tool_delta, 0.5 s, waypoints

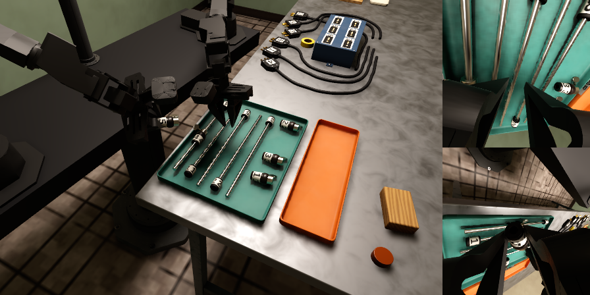R -136 471 541, 38 80 46, -14 -44 88, 22. L 29 527 605, 16 95 -26, 86 -26 -43, 22. Camera 587, 2 72 70, 100 -2 0

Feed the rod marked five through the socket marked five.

R500500500500500500490 L502498518500500500500
